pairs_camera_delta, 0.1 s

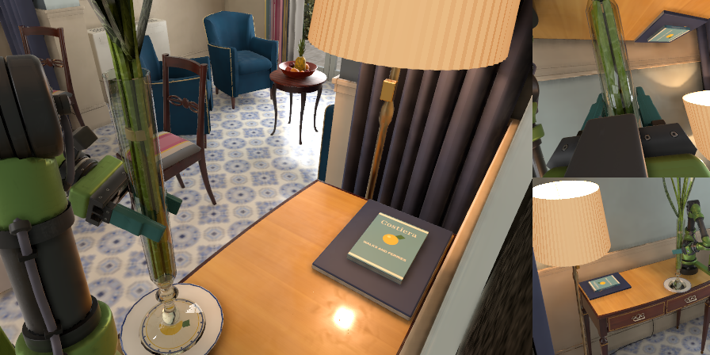R -152 59 542, 89 44 9, 19 -55 82, 52. Camera 626, 1 -83 -55

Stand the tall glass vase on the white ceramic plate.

position x=+1 y=+1 z=+1 grip=+24
